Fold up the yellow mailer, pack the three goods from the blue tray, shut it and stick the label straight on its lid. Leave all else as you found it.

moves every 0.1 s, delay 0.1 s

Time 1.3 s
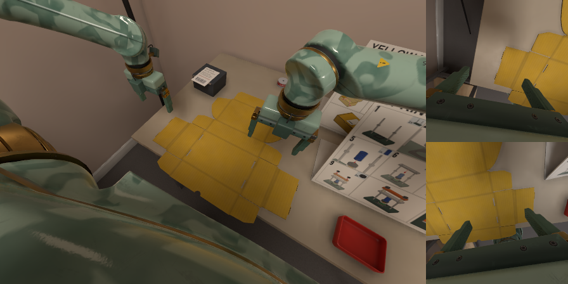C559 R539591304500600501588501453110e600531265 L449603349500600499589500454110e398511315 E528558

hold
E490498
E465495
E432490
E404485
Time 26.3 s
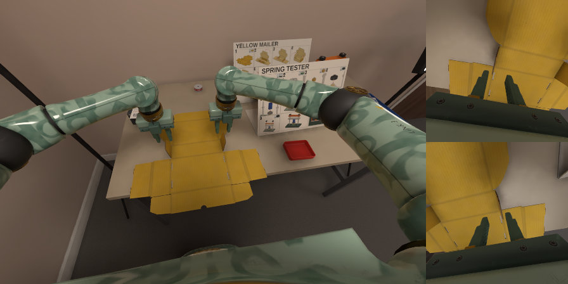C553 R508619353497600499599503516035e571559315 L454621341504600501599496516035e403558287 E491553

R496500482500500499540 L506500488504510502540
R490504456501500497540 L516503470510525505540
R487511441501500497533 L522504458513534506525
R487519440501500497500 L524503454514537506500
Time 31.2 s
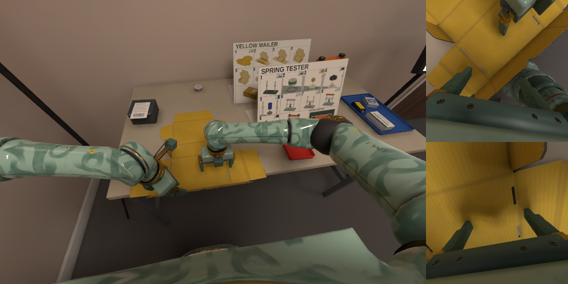C553 R502646326499600500599501516107e571574310 L467624299519596522575500434099e388555278 E491553

L474506466480454492460
L474505465480454492460
L476505468482458492460
L486503481489474495480
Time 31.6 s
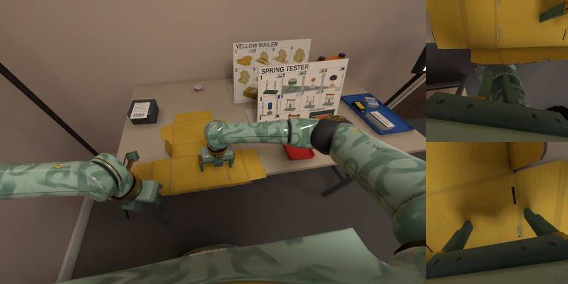C553 R502646326499600500599501516107e571574310 L456626284522597507598478500007e377556265 E491553

L495501494496491498500
hold
hold
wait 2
L500515501
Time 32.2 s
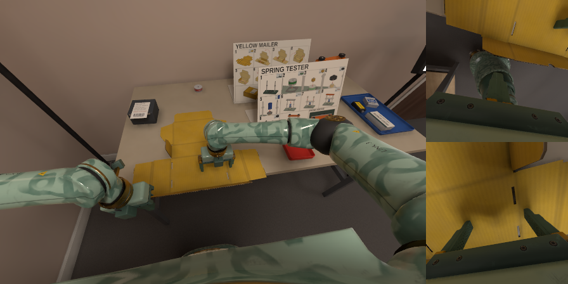C553 R502646326499600500599501516107e571574310 L453627281524597504596476516000e373556258 E491553

L500530501
L499534503
L497531508
L492522523
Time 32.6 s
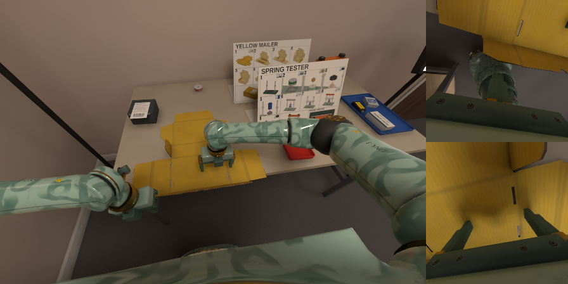C553 R502646326499600500599501516107e571574310 L454637281524597504596476516000e375562258 E491553

L488512538500500501500e506496513
L490505543498500502500
L496501541495500503500
L507499536492500505500
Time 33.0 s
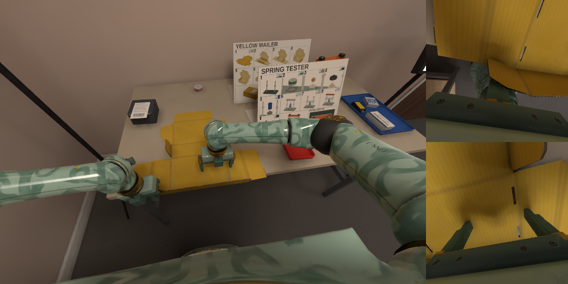C553 R502646326499600500599501516107e571574310 L450644295523597503596477516000e378562263 E491553

L517499533491501507500
L526499525490501508500
L530499515491501507500
L532500505495501504500
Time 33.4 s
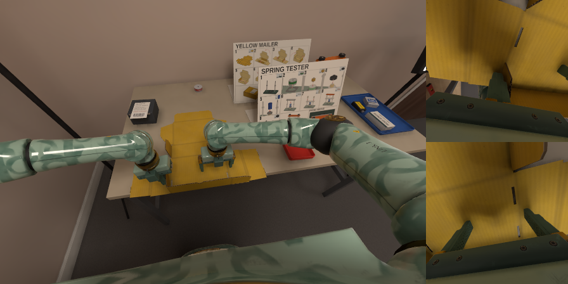C553 R502646326499600500599501516107e571574310 L456644308513598489598489517000e392561279 E491553

L531500496
L526500489
L520500486
L514501486
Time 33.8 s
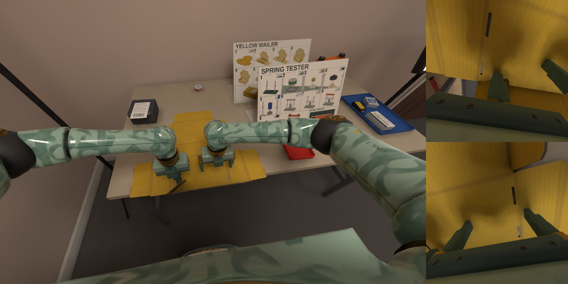C553 R502646326499600500599501516107e571574310 L469643307509598484598493517000e404562287 E491553

L509500488
L504500493
L500500500500500500500
L499500516504500503500
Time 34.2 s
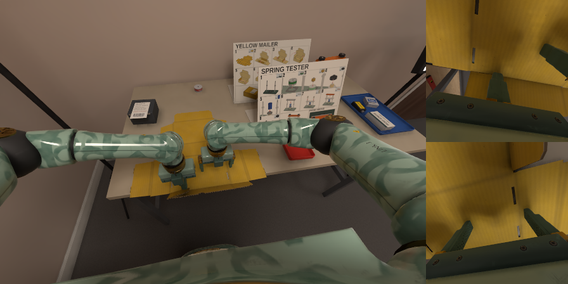C553 R502646326499600500599501516107e571574310 L474643303510598485598493517000e405562288 E491553

L498500532508500506540
L499501538510500508540
L500502534510500507540
L500501521506500504516
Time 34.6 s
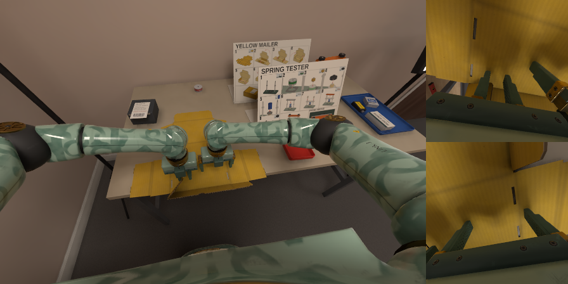C553 R502646326499600500599501516107e571574310 L473644313502600494599499516040e411560291 E491553

L499500508
hold
hold
hold
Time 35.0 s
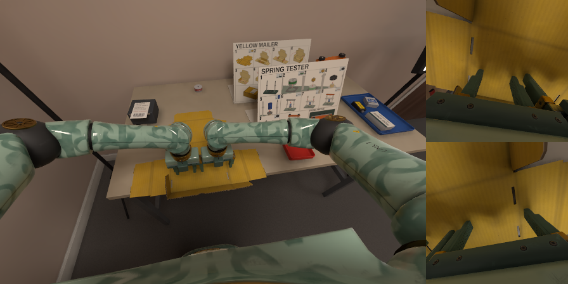C553 R502646326499600500599501516107e571574310 L473644319498600499599502516056e413560292 E491553

hold
hold
R502481498500500500460 L499506500
R502453496499500502460 L499511500500501500500
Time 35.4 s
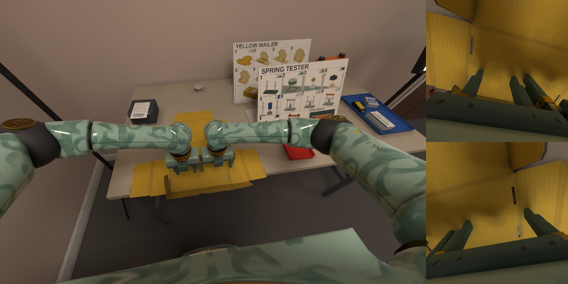C553 R502646326499600500599501516108e572573310 L473644319499600499599501516056e413560292 E491553

R503433494499500505460 L497514499
R509440486499500505462 L500509499
R523463472499500506500
R537489459498499508466
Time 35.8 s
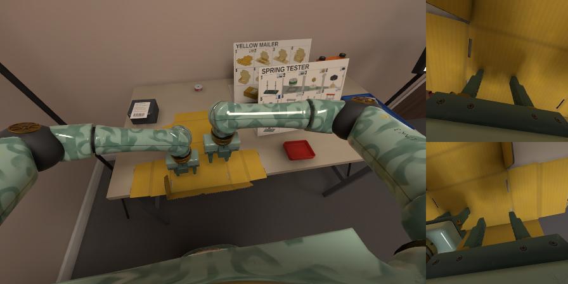C553 R506621321492600500598508516029e585560311 L473647319499600500599501516056e414563291 E491553

R544500452497499509500
R543505451497500508500
R535515458498500506500
R526526469498500504500
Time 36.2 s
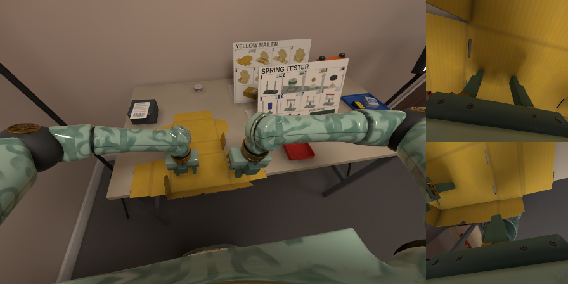C553 R523622302479598498597521516000e609563297 L473647319499600500599501516055e413563291 E491553

R515537483
R506541498499500501500 L500505499
R501534523
R500522543
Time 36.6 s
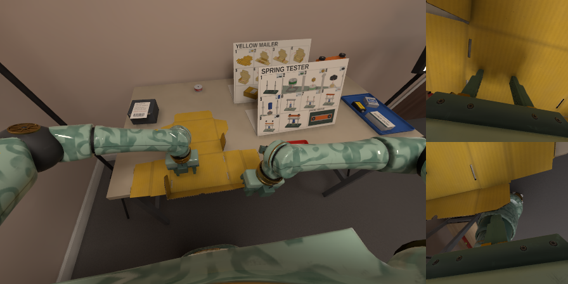C553 R529636296477597496596524515000e612569290 L473647319499600500599501516055e413563291 E491553

R496511548499500498500
R491506542497500495500
R481504536495500492500
R499501501500500500510 L499501501500500500500
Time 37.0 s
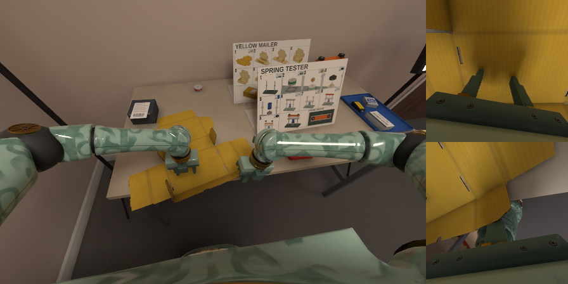C553 R528641311478597495596523515000e608570294 L473647319499600500599501516055e413563291 E491553

R499500501500500500505
L500501501
hold
hold
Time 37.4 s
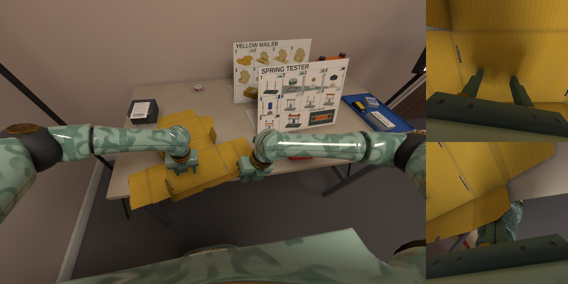C553 R528641310478597495596523515000e608570294 L473647319500600500599500516056e413563291 E491553

R504502497500487501500 L493499497500487501520
R508505495500476501500 L488499495500476502500
R507509497500483501500 L491503496500482501500
R504511503 L497508498
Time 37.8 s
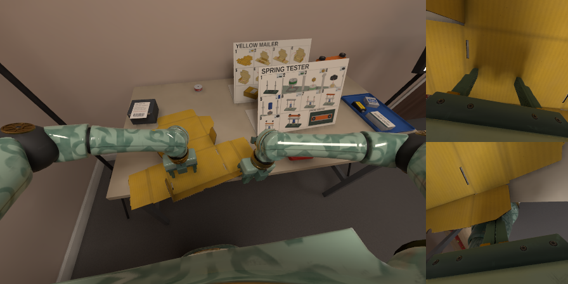C553 R529642309478597491591524533000e608569293 L470647318498600500594502534076e411562290 E491553

R499503514 L498509500
R494493525500500500500
R493488527
R493489526
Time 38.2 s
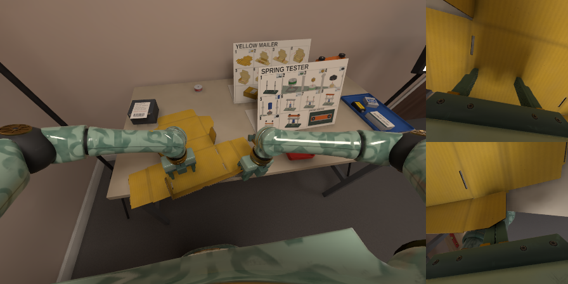C553 R529643315478597490590524537000e606570296 L470647318500600500592500539076e410562290 E491553

R489494529499500497500
R483499532498500494500
R475503528497500491500
R469505520496500489500
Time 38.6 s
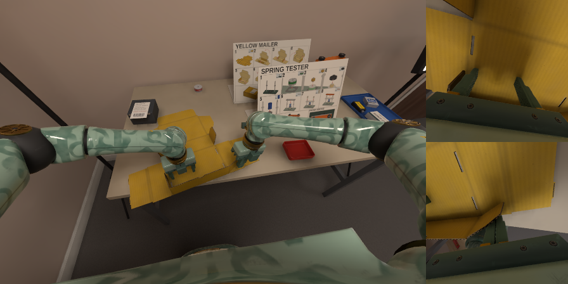C553 R524641328482598488590521537000e597569303 L470647318500600500592500539076e410562290 E491553

R466506508495499488500
R466504497496499489500
R469502488498499493500
R476501481
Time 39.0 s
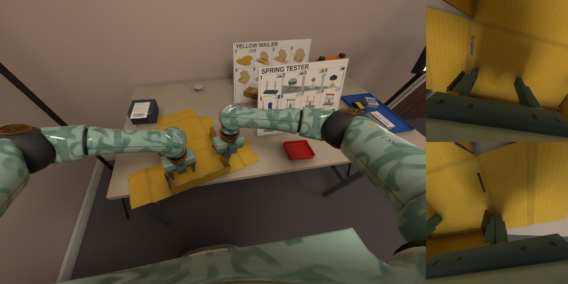C553 R508643330500598481593507537000e570569312 L470647318500600500592500539076e410562290 E491553

R484500478
R490500477
R495500480
R498501485
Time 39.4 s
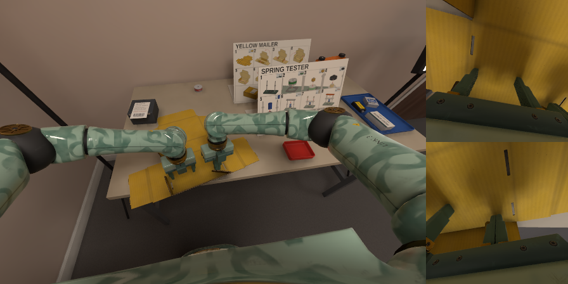C553 R502643321501598481593506537000e569570312 L470647318500600500592500539076e410562290 E491553

R500501492
R499499502500500500500
R491494527504500502500
R483487550507500503500
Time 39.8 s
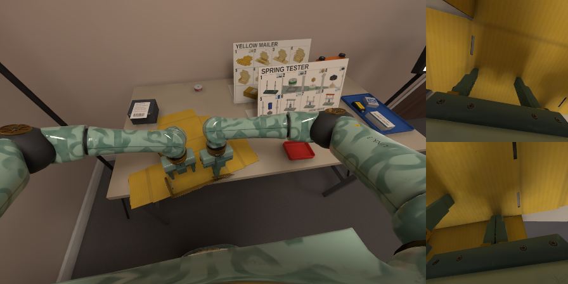C553 R502643318501598481593506537000e569570312 L470647318500600500592500539076e410562290 E491553

R488474555506500501500
R496462551504500498500
R501459549504500497500
R503465551504499497540
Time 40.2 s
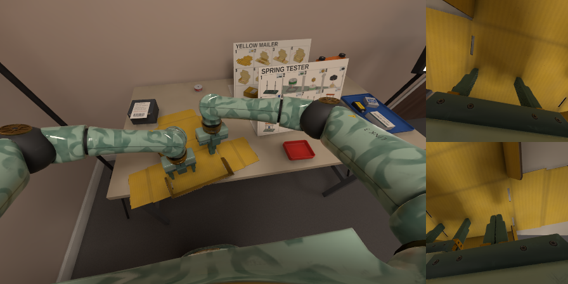C553 R497632339500599489592505538000e561563315 L470647318500600500592500539076e410562290 E491553

R498487555506499499500
R493508557508500501500
R495512537506500502500
R498506514
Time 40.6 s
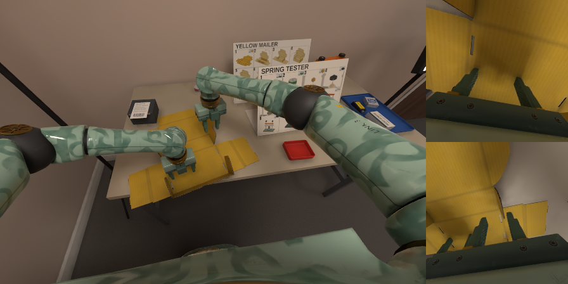C553 R496625363501600496592500539040e547559315 L470647318500600500592500539076e410562290 E491553

R500502503502500500500
R500501501
hold
hold
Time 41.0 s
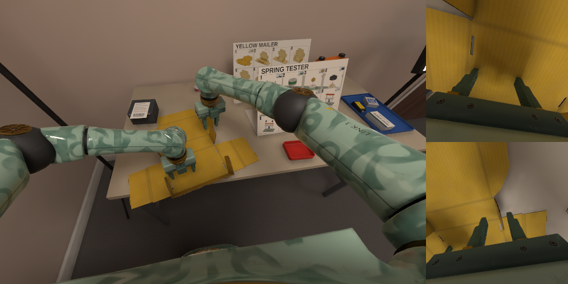C553 R496626366500600499592500539040e545559315 L470647318500600500592500539076e410562290 E491553

hold
hold
R500501501
R501502502
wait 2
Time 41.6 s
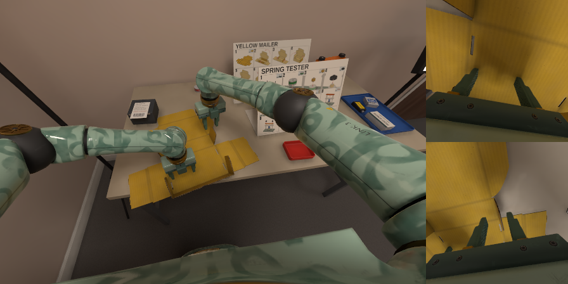C553 R496627366500600499592500539040e545559314 L470647318500600500592500539076e410562290 E491553

hold
R500509501500500500495 L498506500
R500517502 L498504500
R500520502 L498503500
